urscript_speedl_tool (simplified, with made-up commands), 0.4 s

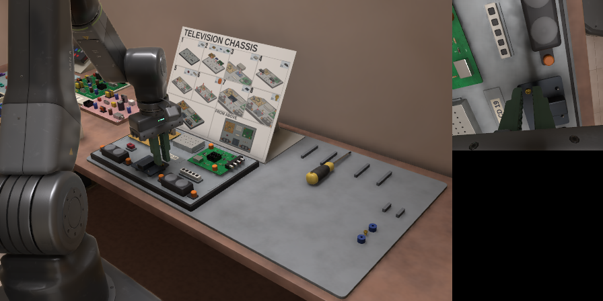R -190 597 1014, 0 100 0, -78 0 -62, 12. Base. Camera 1355, -4 50 86, 100 7 0

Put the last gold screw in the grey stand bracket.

speedl(in_tool([0.158, -0.055, -0.057, 0.00, 0.00, -0.47]), a=5)
rq_move(209)
set_base([0.000, 0.000, 0.000])
